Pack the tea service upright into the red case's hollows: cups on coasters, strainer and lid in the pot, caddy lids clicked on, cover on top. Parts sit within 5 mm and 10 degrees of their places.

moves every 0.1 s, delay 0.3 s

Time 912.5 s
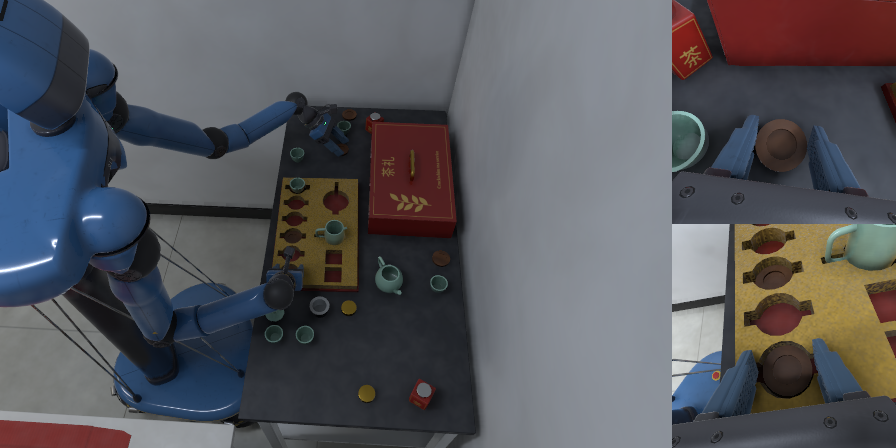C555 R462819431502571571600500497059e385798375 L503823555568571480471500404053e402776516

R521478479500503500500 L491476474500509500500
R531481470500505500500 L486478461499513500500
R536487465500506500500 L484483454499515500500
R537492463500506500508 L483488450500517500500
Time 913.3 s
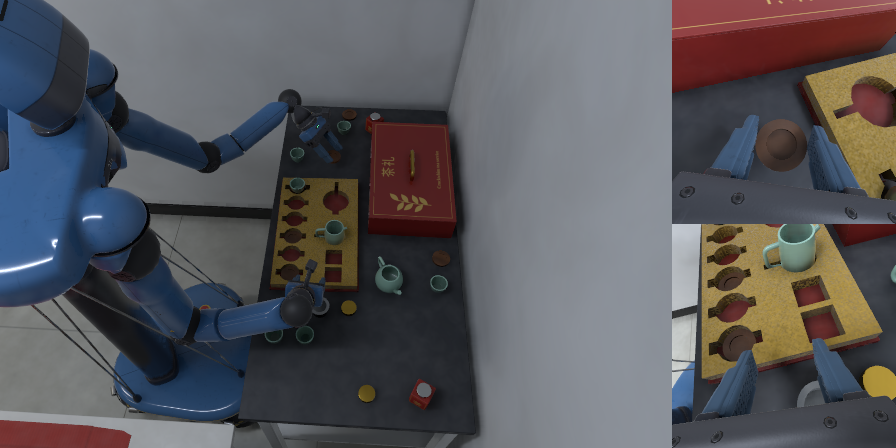C555 R483807410511571570599500485059e405798376 L494809529559571462445501417053e395784506

R539495462499507500500 L482495449499518501500
R538495463499507500500 L482495449499517500500
R538495463500507500500 L482495449500517500500
R538494462500507499500 L481496449500518500500
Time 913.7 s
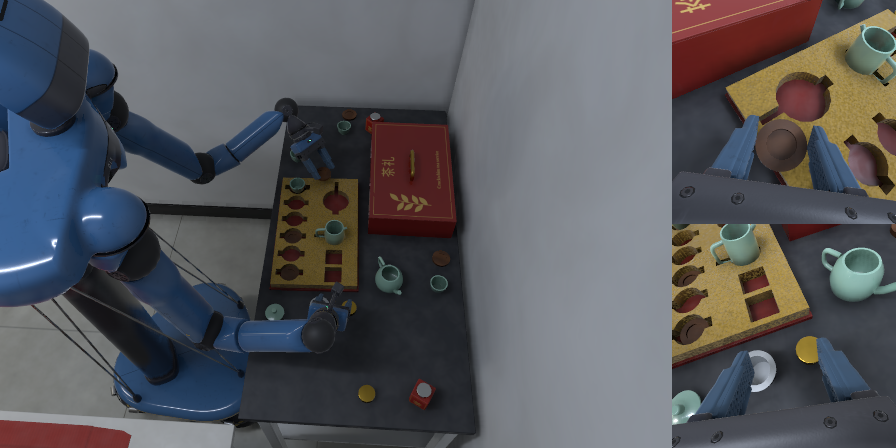C555 R498805395516570569597500477067e416796373 L487807509548571449427500431053e393787500

R538494462499507499500 L481496449499517500500
R538495462499507500500 L482495450499517500500
R538495462499506500500 L482495450499517500500
R538495462499506500500 L482496450499517500500
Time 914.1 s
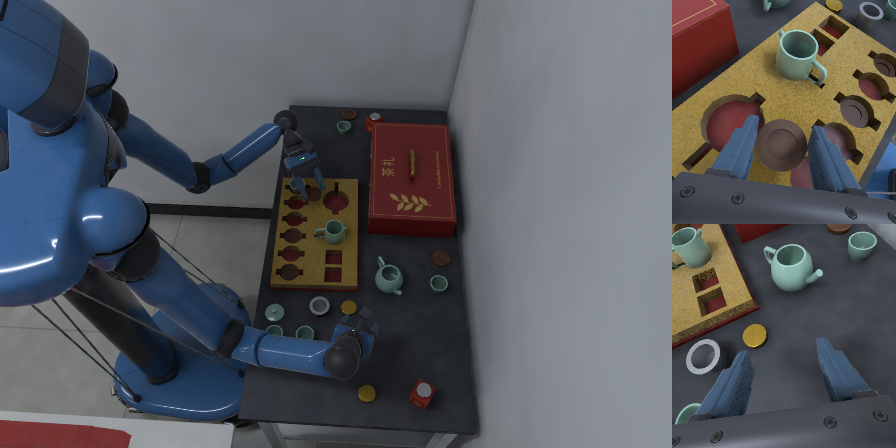C555 R518802376524570567594500466067e434789363 L478805484532571437411500455053e390791492

R538495462500507499500 L482498451500517500500
R538495463500507499500 L482503452500516500500
R538496463499507500500 L483510454499516501500
R535501466499507500500 L485515460499514501500
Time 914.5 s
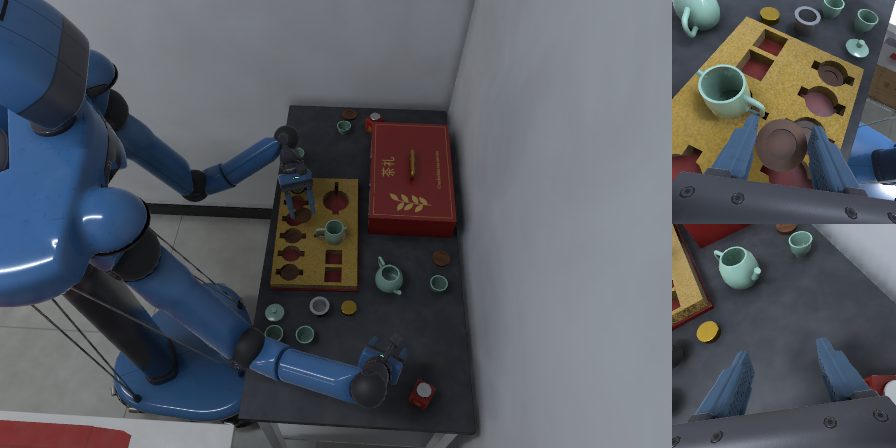C555 R535800359530570564590500457067e447779354 L470803462515571431402500479053e389792485

R530507471499506499500 L488518468500511500500
R521511480499504499500 L492518479500507499500
R510513491 L496515491
R503511498 L499511498
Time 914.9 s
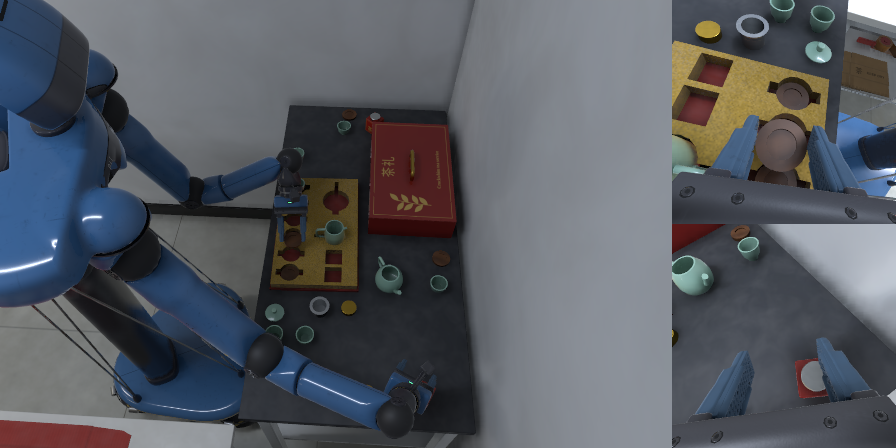C555 R549800346535571562587501450067e456768347 L464808445501571430400499498053e388792481

R500506501
L500500501500500500500
R500500500
hold
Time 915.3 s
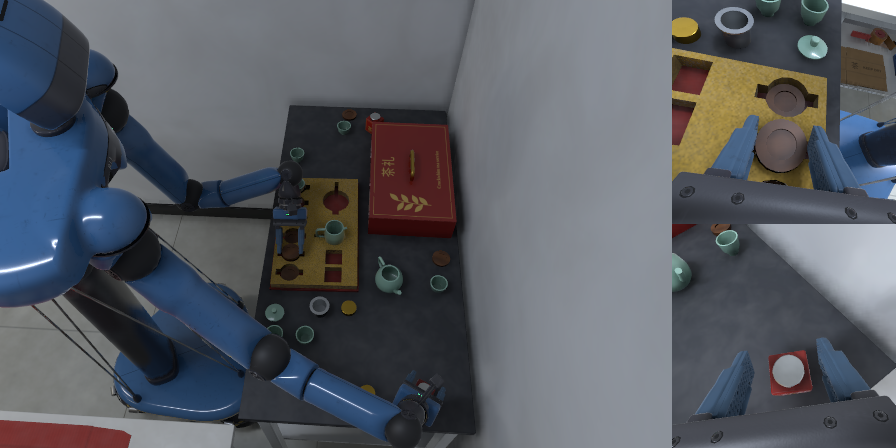C555 R553805342537571560585500448067e460762343 L463815441498571429400500503053e386793479

L500500499
hold
R500503500 L499502500
R500510500 L499505500
R500515500500501500500 L500507500
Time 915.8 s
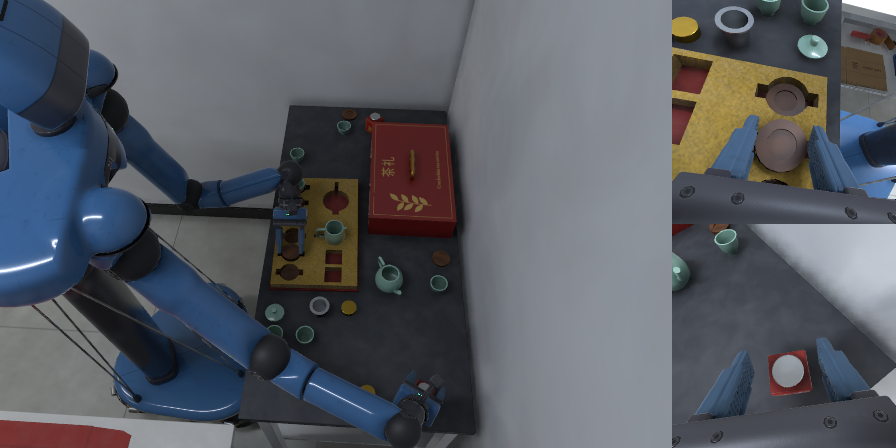C555 R553805342537571560585500448067e460762344 L463814441498571429400500503053e386793479

R500517499 L500508500
R500516500 L500507500
R500512500500500500500 L500505500
R500507500
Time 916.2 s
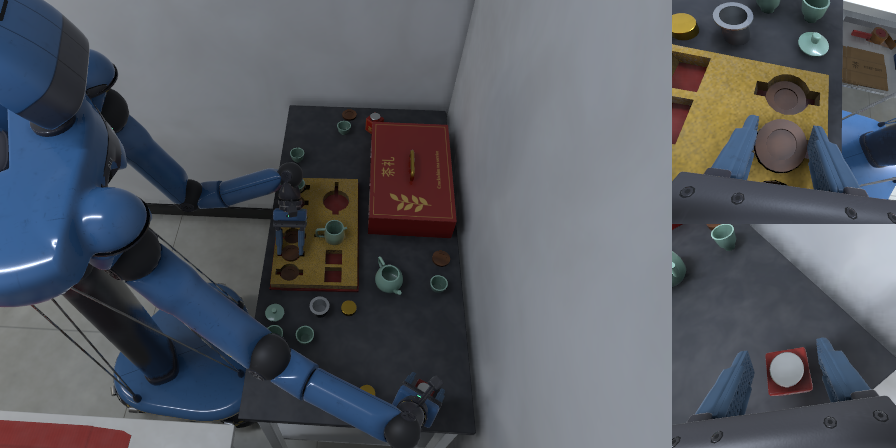C555 R553810342537571560585500447067e460762344 L463817441498571429400500503053e386793479

hold
hold
R499500500500500500460 L499500500500500500510
R499500500500500500460 L500500500500500500506
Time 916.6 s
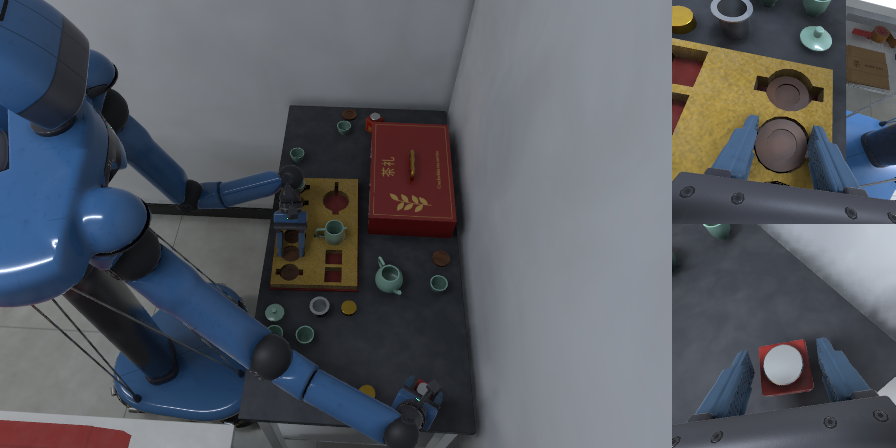C555 R553815342537571560585500447067e461761343 L463819441498571429400500503053e385793479

R500500500500500500460 L500500500
hold
hold
R500499500500500500460
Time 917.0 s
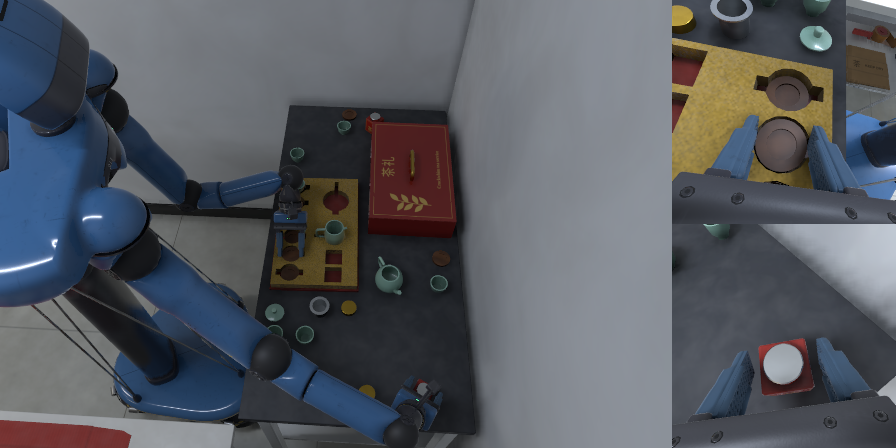C555 R553815342537571560585500447067e461761343 L463819441498571429400500503053e385793479

R500500500500500500490
R500500500500500500490
R500498500500500500490 L500498500
R499490501 L500490501
R497482504500499500500 L500482504500499500500
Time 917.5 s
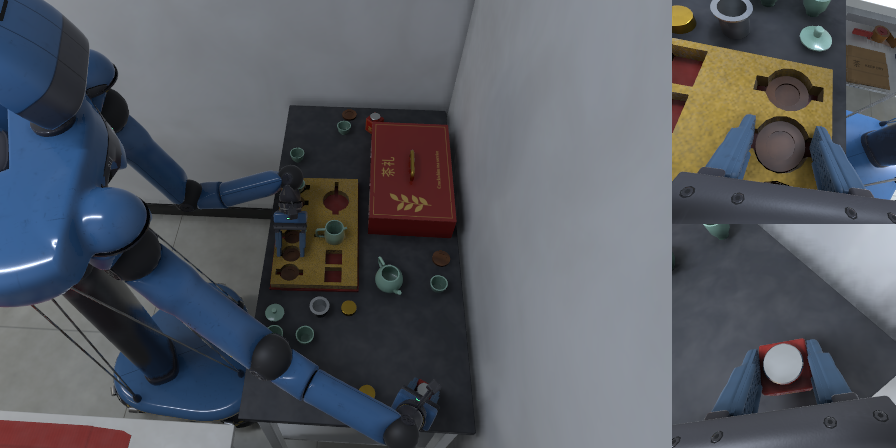C555 R553815342537571560585500447048e461761343 L463819441498571429400500503059e385793479

R488478518500497500500 L500478520500495500500
R478479533500494500500 L500479537500490500500
R472485543501492500500 L501485548500486500500
R470491546501492500500 L501491552499485500509
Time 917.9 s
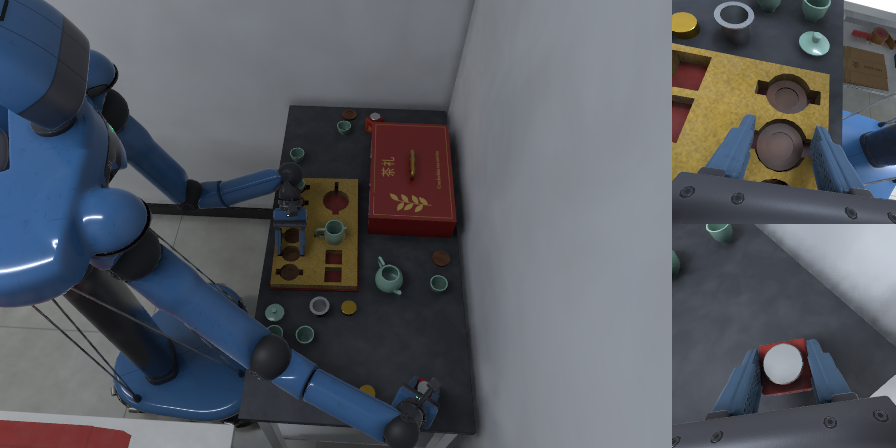C555 R552809343537571560585500448048e458766346 L463814443499571429400500501059e386793480

R469495547501492500500 L501494553500485500500
R469496546501491500500 L501495553500484500500
R469496546500491500500 L502495553500484500500
R469496547500492500500 L502496554501484500500
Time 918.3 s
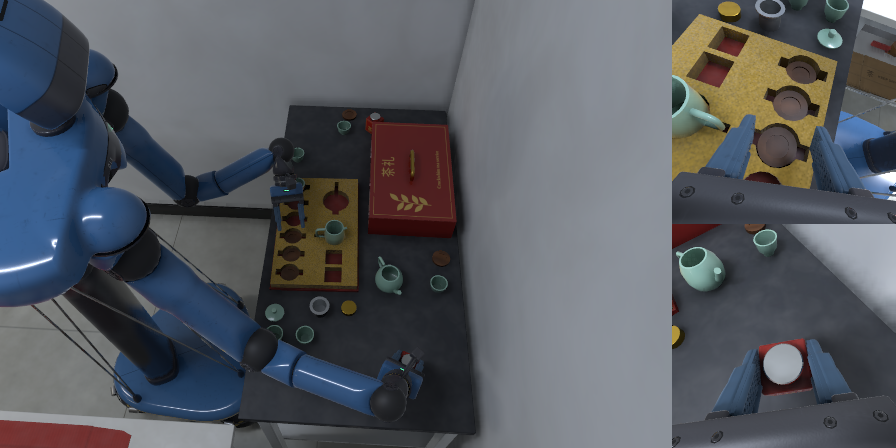C555 R540804362530571564590499457048e448779356 L463808465514570430402500480061e382794486

R470496547501492501500 L502496554501484500500
R470496546501491501500 L502496554500484500500
R469496546501491500500 L502498555500484500500
R469496546501492500500 L501500555501484501500
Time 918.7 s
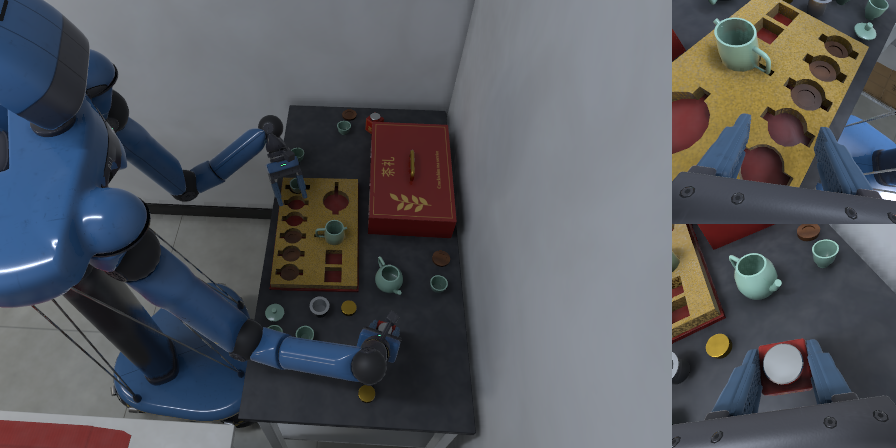C555 R526802382522571567595499469048e439787365 L463806488531571436410500456068e380794491

R470495546500492500500 L501501554501484501500
R470495546500491500500 L502502554500484500500
R470498545501491500500 L502504555500484500500
R471500544501492501500 L502506553501484500500
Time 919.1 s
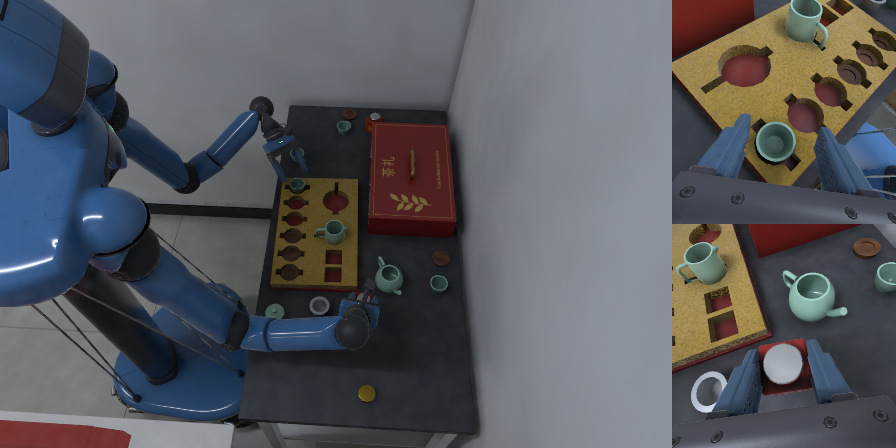C555 R514801400515571569598500479048e433791371 L464805510543571444421499438068e380793497

R475505538501494501500 L501511545501486500500
R480510530500495500500 L501514535501490500500
R488513517500497500500 L501515520501494500500
R495513506 L501514507
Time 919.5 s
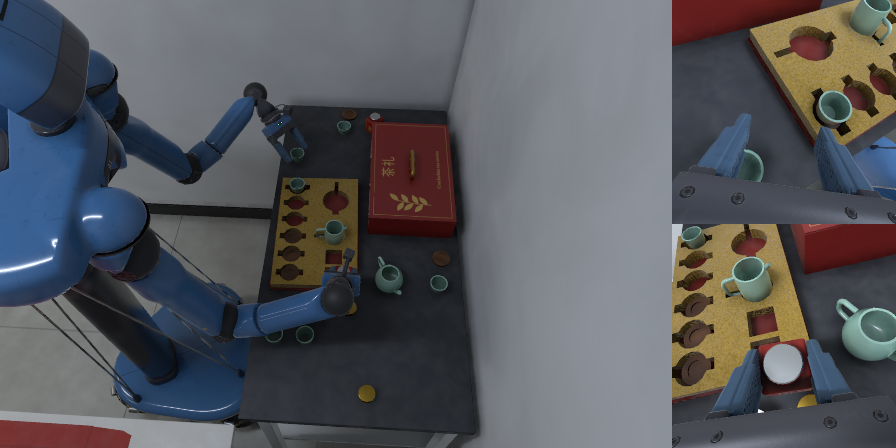C555 R499800422505571570600500493048e424794379 L464807537557571458441499419068e380791505

R499508500501499500500 L500509500
L500502499
R500499500
hold
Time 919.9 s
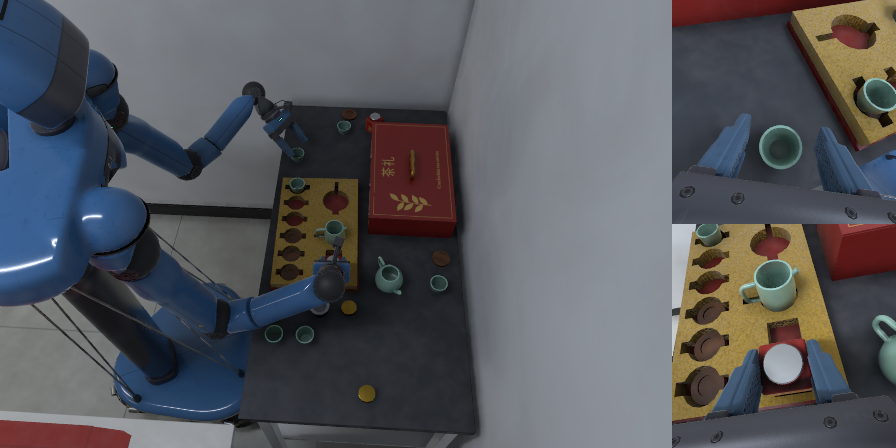C555 R494806428502571570600500497048e420795380 L465814544560571462447500415068e380790506

hold
hold
R500500500
R500502500 L500500500
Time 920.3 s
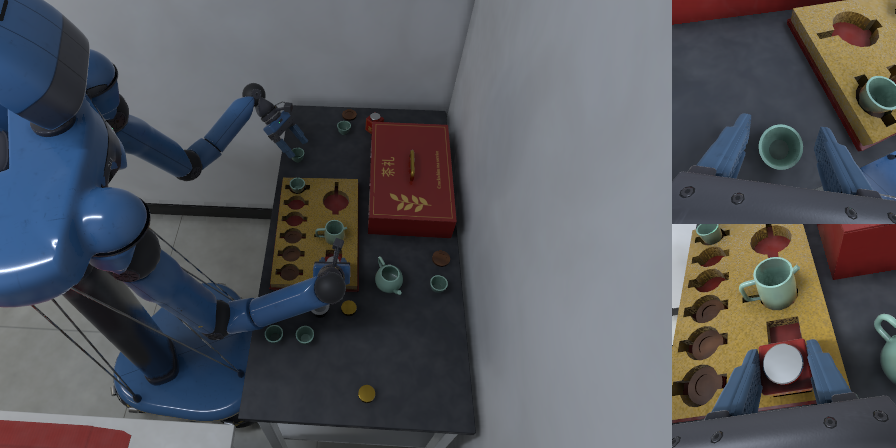C555 R495806428502571571600500497048e420795380 L465814544560571463447500415068e380790506

R499504500 L499504500
R499506500 L499508499
R500510500 L499511499
R500513500 L500511500
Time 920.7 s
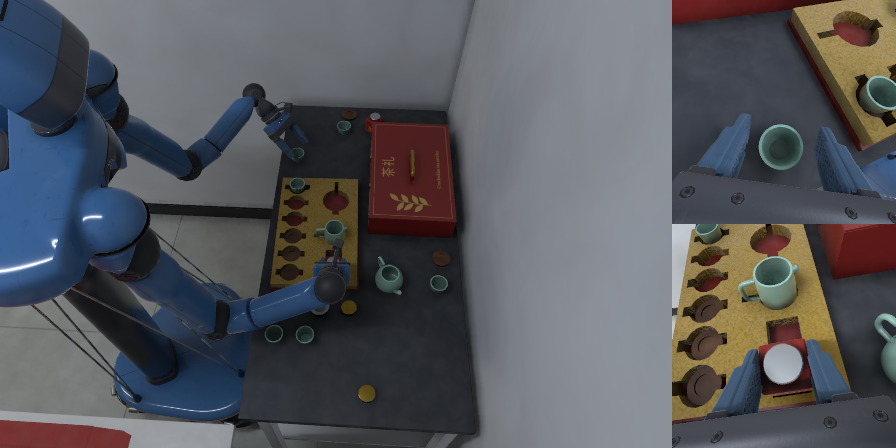C555 R495807428502571571600500497048e420795380 L465814544560571463447500415068e380790506

R500510500 L500509500
R500505500 L500506500
R500502500 L500503500
hold
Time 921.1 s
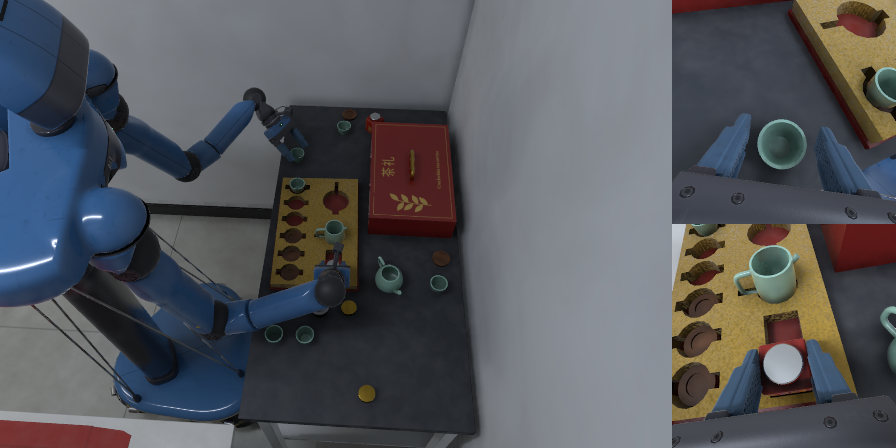C555 R495811428502571571600500497048e418796380 L465819544560571463447500415068e379791505

hold
R500499500500500500510 L500499500500500500460
R500499500500500500508 L500499500500500500460
L500500500500500500460
L499500500
hold
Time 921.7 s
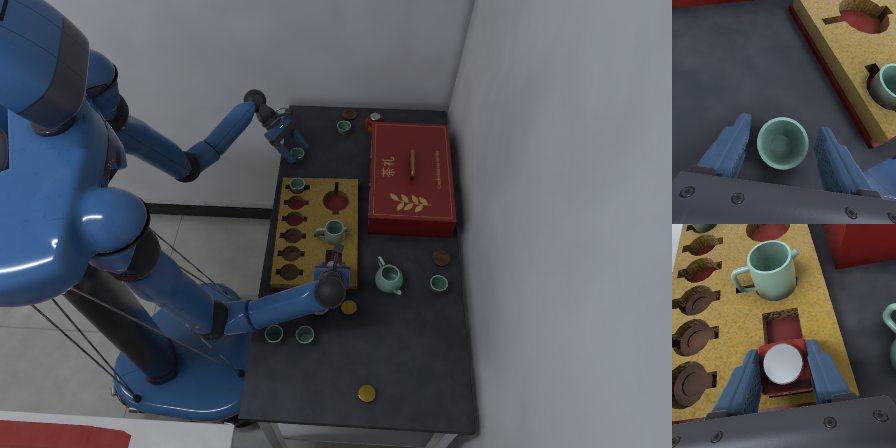C555 R495812428502571571600500497048e418796380 L465820544560571463447500415068e379791505

L500499500500500500460
L500499500500500500490
L500500500500500500490
R499498500 L500498500500500500490
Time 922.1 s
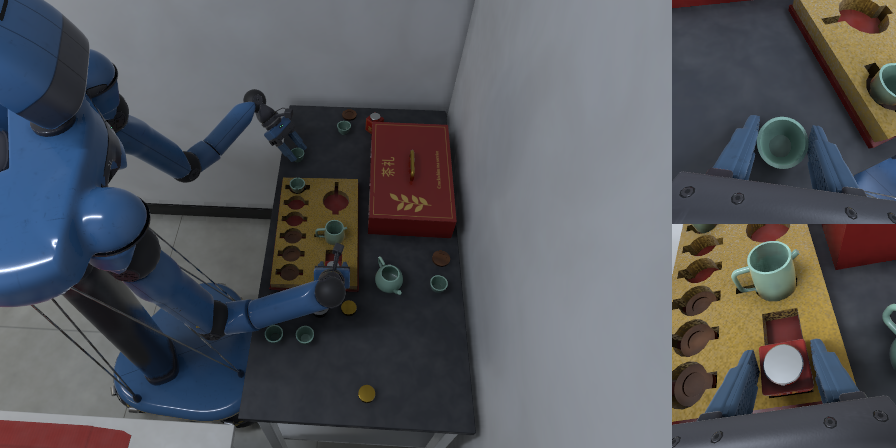C555 R495812428502571571600500497056e418796380 L465820544560571463447500415049e379791505

R499490500 L500490499
R502480499 L500481496
R512471498500504500500 L500474483
R523468497500509500500 L500470468
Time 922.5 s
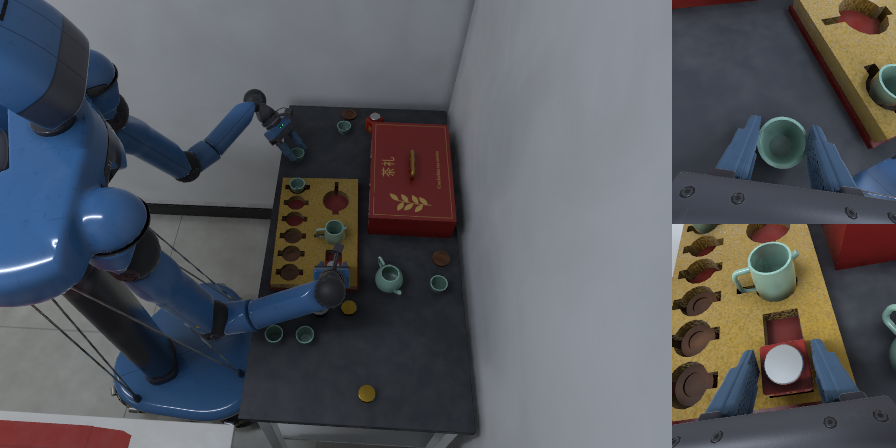C555 R495810429502571571600500497056e418796380 L465818544560571463447500415049e379791505

R535478496500513500500 L500471457
R545490495500517500512 L500476453
R549499494500519500500 L500482451
R549504494500519500500 L500487449
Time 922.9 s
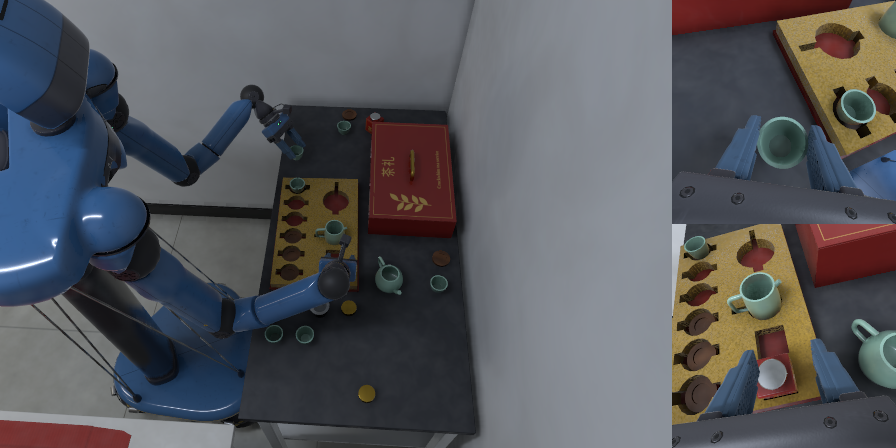C555 R502799428509571570599500488056e424794380 L465807534560571463447500415049e378792502

R549506494500519499500 L500493448499500499500
R549506494500520499500 L500498448
R548506494500520500500 L500500447
R548506494500519499500 L500501447
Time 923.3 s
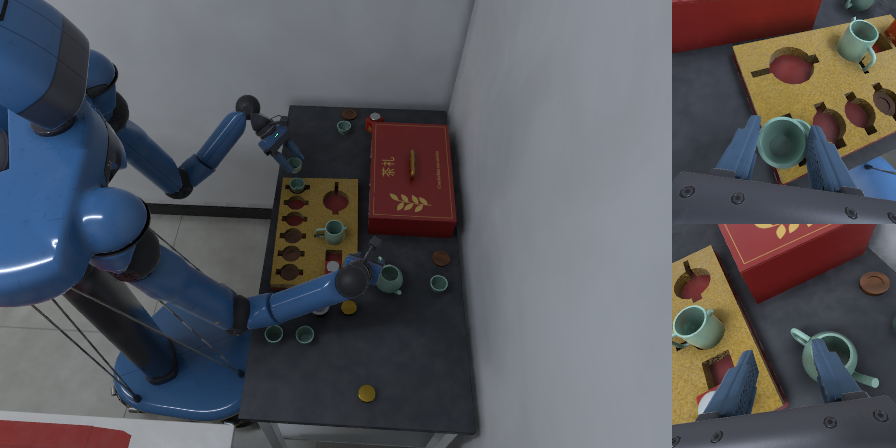C555 R526799425530571564591500458068e436789381 L465800509560571463448500415049e372796489

R549507494499519499500 L500503447
R549507494499520499500 L500505447
R549509494500520499500 L499506448
R547511494500519500500 L499508451
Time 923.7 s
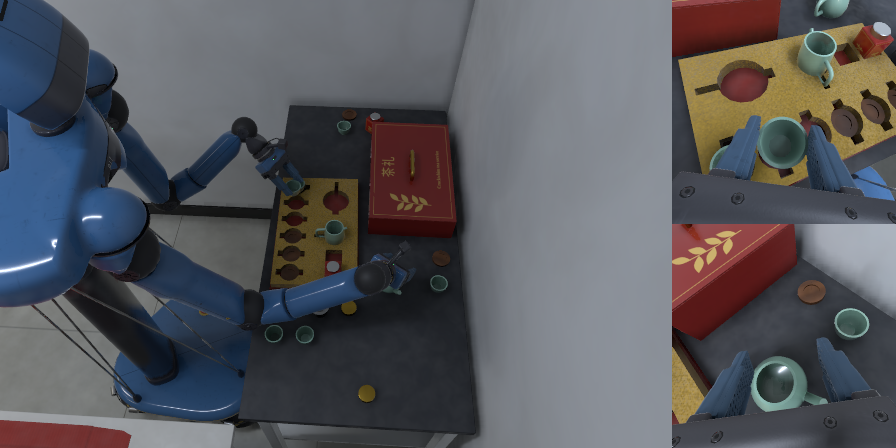C555 R545802423545571555577501436068e442786382 L465800488560571463448500415049e367798483

R540515495499516500500 L500512458
R532519496499513499500 L500516467
R519519497500508499500 L500517481
R507515499 L500514494
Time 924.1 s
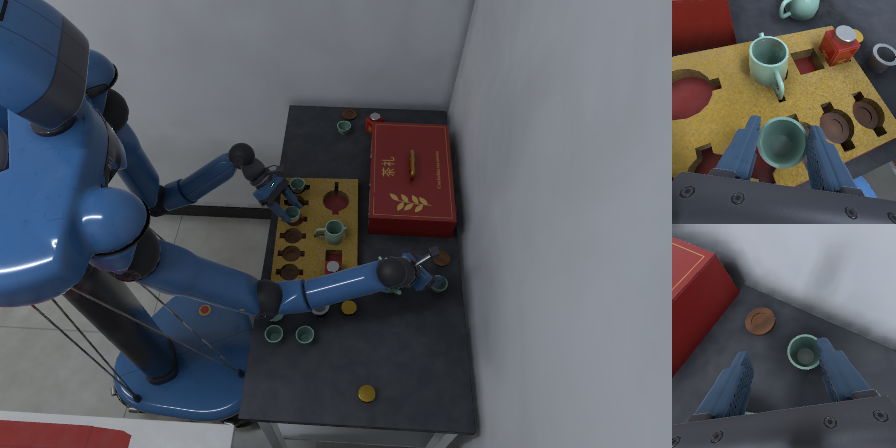C555 R566806421558571540556501417068e453778385 L465804466560571463448500415049e360798478

R501510499 L499508499
R499503500
hold
hold
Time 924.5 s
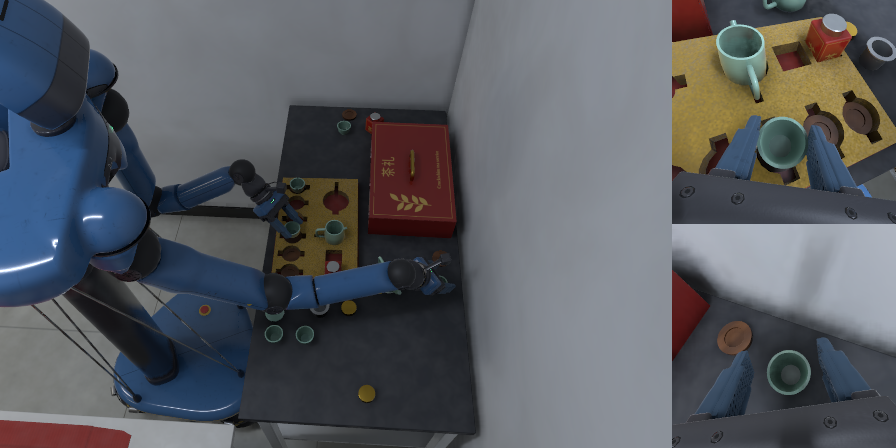C555 R574813420562571534548500412068e458773387 L465811458560571463448500415049e355798477

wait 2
L500501500
R500501500 L500502500
R500504499 L500504500
R500507499500501500500 L500506500
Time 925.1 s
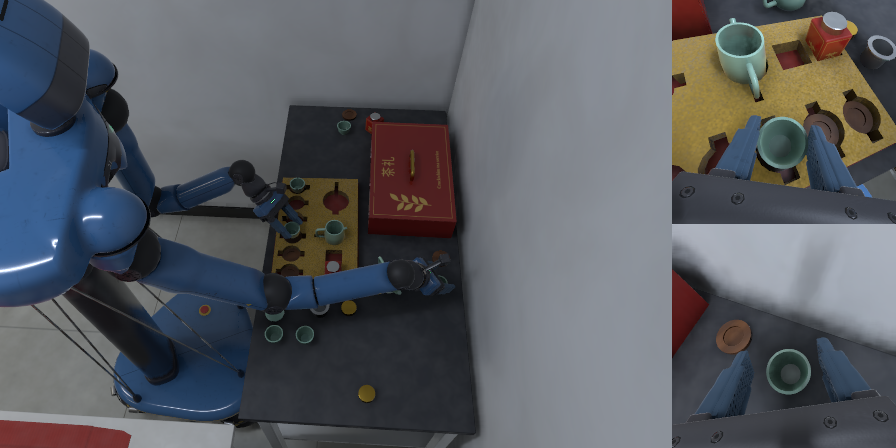C555 R573814420562571534548500412068e458773387 L465811458560571463447500415049e355798477

R499510500 L500508500
R499511500 L500509500
R500509500 L500507500
R500506500 L499504500
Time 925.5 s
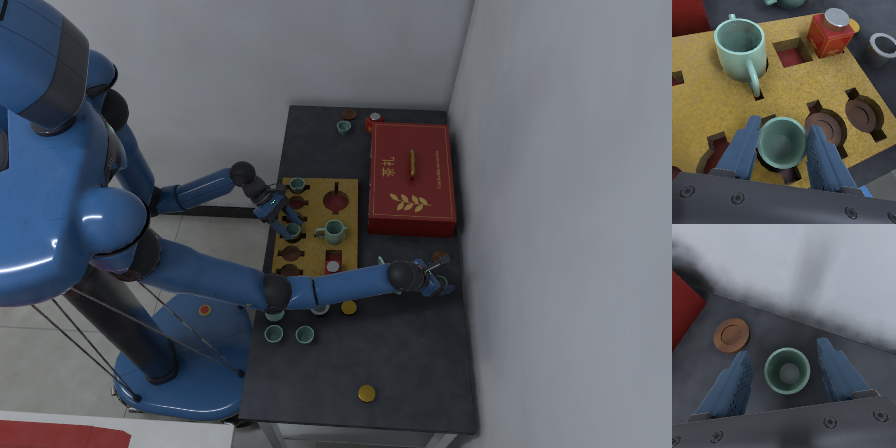C555 R574815420562571534547500412068e458773387 L465813458560571463447500415049e355798477

R500503500
hold
hold
R500499500500500500460 L500500500500500500510
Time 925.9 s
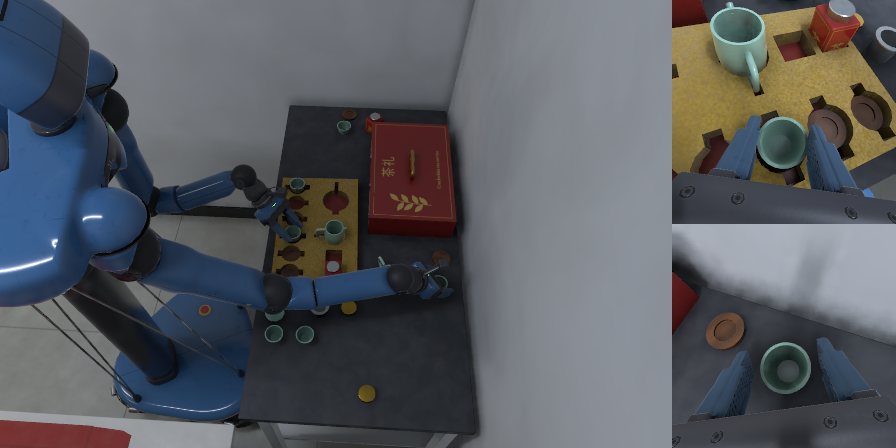C555 R573820420562571533547500412068e458773387 L465816458560571463447500415049e354798477

R500499500500500500460 L500500500500500500507
R500499500500500500460
R500500500500500500460
R499500500500500500460
R499500500500500500490
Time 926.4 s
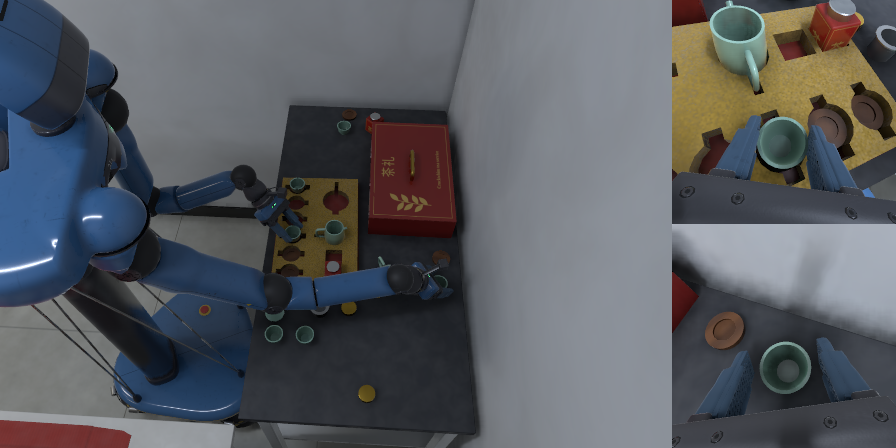C555 R574820420562571533547500412054e458773387 L465816459560571463447500415049e354798477

R500498500500500500490 L500498500
R500491500500500500490 L500492500
R497482500500499500500 L501484501
R486474501500496500500 L509475505500500501500
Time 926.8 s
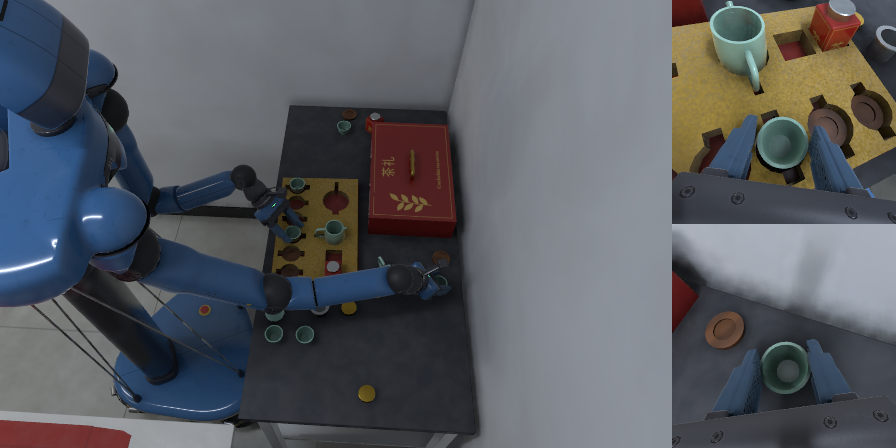C555 R573820420562571533547500412048e458773387 L465816459560571463447500415056e354798477

R473468503500493500500 L519469510501501501500
R465467504500490500500 L528472515501502502500
R460470505500488500500 L535477518501502503538
R456476505500488500500 L539479520502502502500
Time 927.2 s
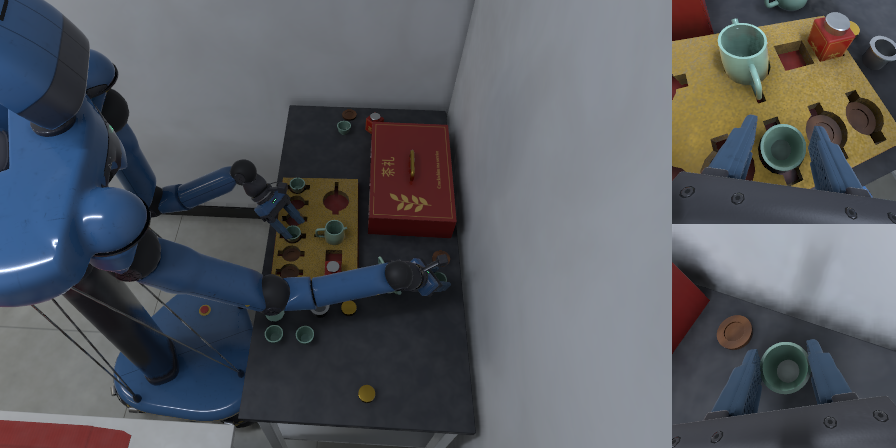C555 R569811420561571536551500414048e453778386 L468807460560571463447500415056e363798478

R454482506500487501500 L540482521502501502500
R451488506500486501500 L539485521501501502500
R449492505500485500500 L537488520501502502500
R448494505501485500500 L533494518502501502500
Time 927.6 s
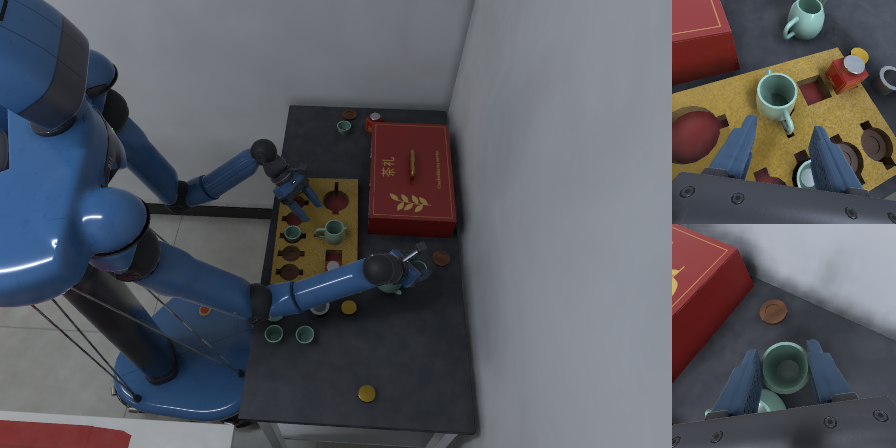C555 R551799422555571545564499423048e443785384 L484797468556574463445500417057e386793482

R448494506501485501500 L526501514502501501500
R447494506500485501500 L514507508
R447494506500485501500 L504510503
R447496507500485500500 L500507500
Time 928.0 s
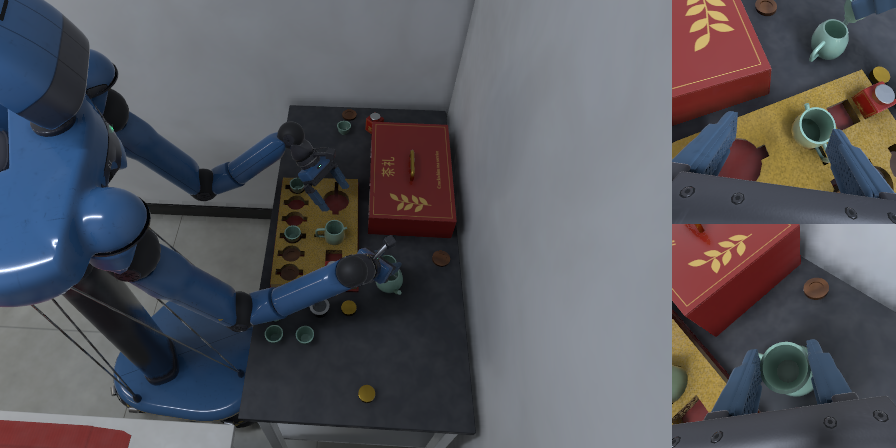C555 R528795424543571556579500439048e431791382 L500793477553576463443499418094e401786486

R447497506500485500500
R447498506501485501500
R447501506501485501500
R449507506500485501500 L500500500
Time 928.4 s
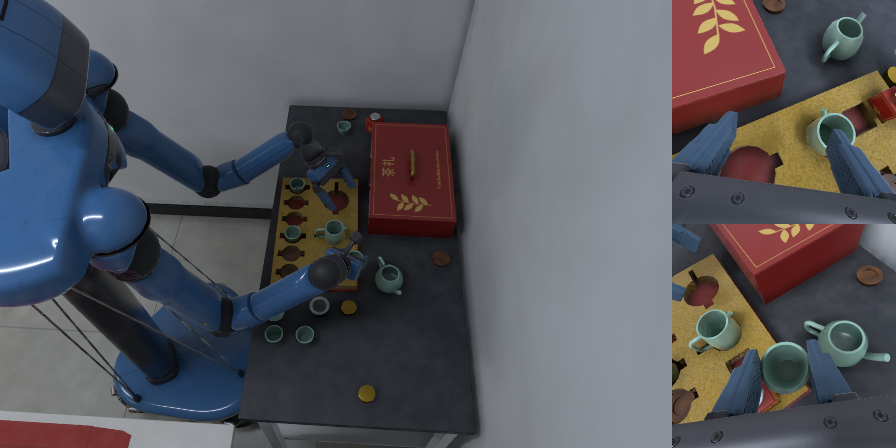C555 R505793426530571564591499458048e419795380 L502797478553576463442500418094e401786486

R450513506500486501500
R453520506500487500500
R457525505500488500500
R466526503500490501500
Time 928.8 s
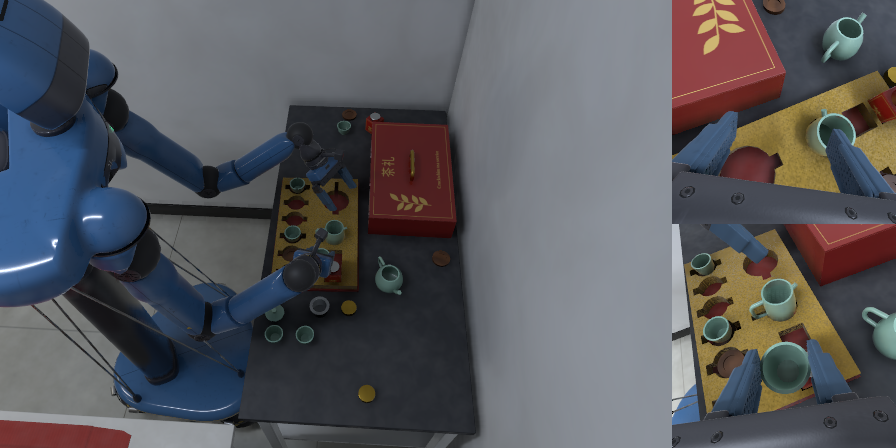C555 R482795429515571569598500478048e405798379 L502797478553576463443500418094e401786486

R475524502500493500500
R486520502500496500500
R495515501
R499507500
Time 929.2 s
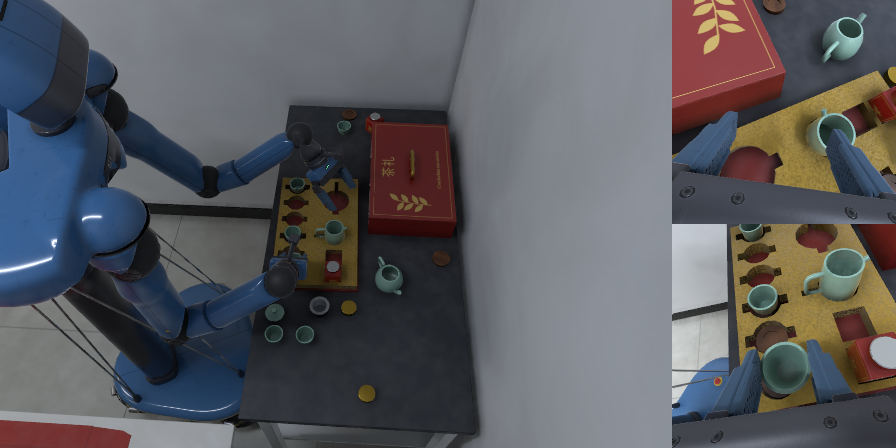C555 R465805430504571570600500495048e390798376 L502797478553576463443500418094e401786486

R500502499
hold
hold
R500500501
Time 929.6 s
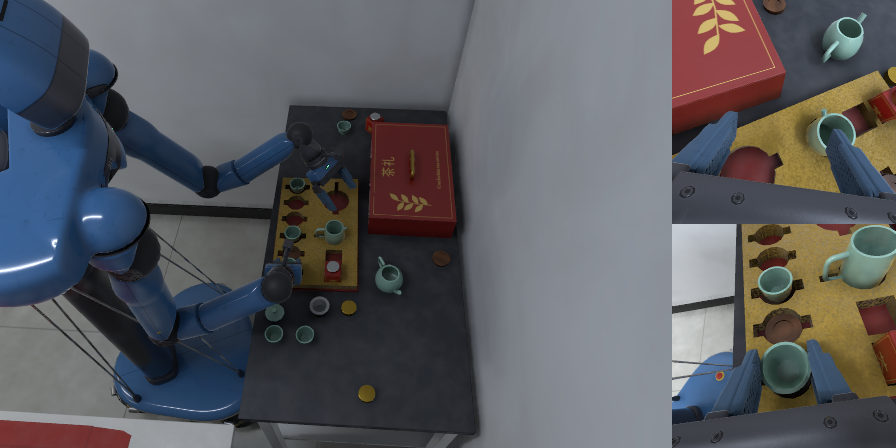C555 R462811431502571570600500497048e388798376 L502797478553576463443500418094e401786486

R500502501
R499504500
R499506500501500500500
R500507500
R500508500
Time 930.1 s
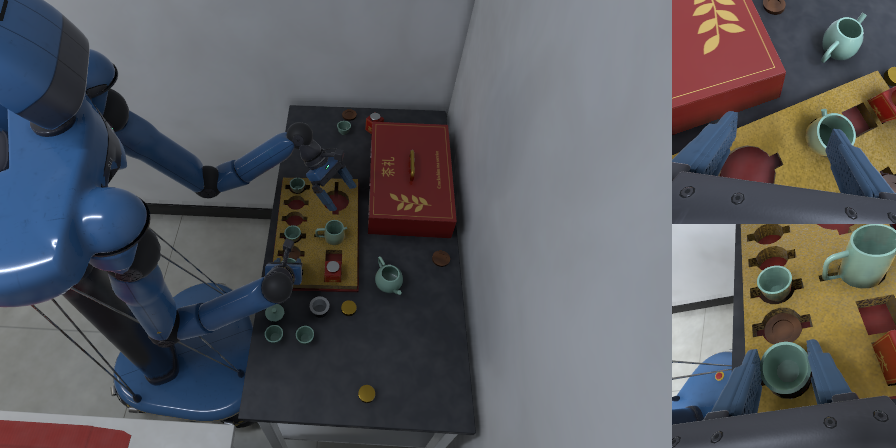C555 R462812431502571570600500497048e387798376 L502797478553576463443500418094e401786486

R500507500
R500504500500500500510
R500501500500500500508
hold
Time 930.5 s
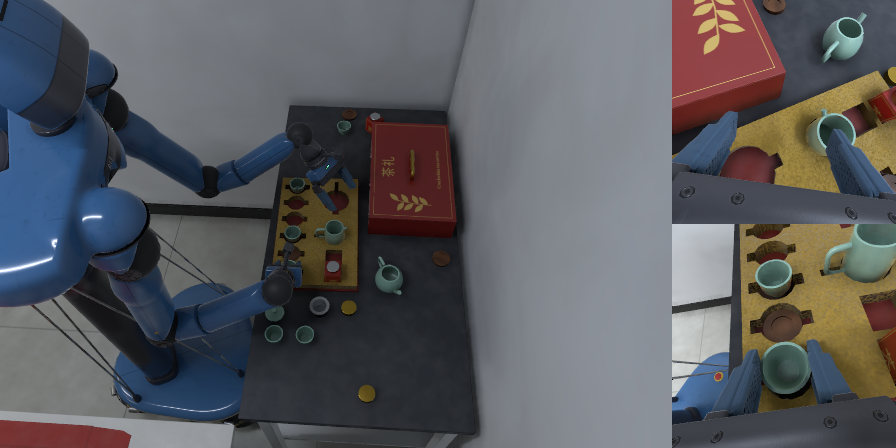C555 R462815431502570571600500497048e386798376 L502797478553576463443500418094e401786486

hold
hold
hold
R500498500
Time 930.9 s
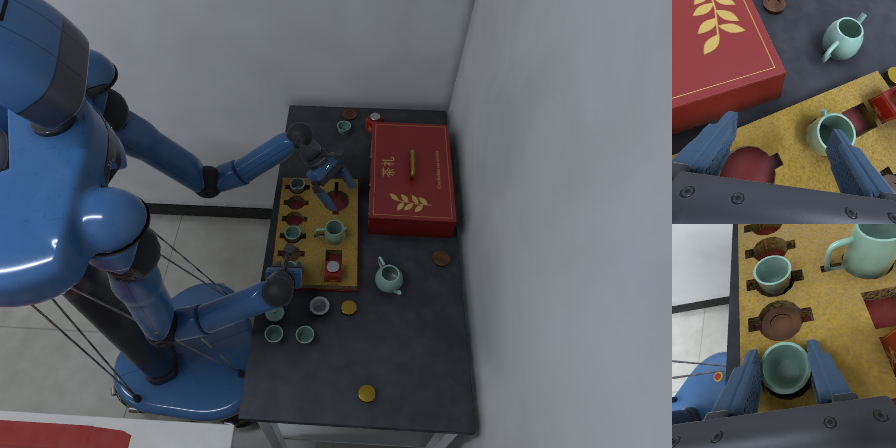C555 R462816431502570571600500497048e386798376 L502797478553576463443500418094e401786486

R500491500
R501483497500501500500
R508478486500506500500
R515477473500511500500
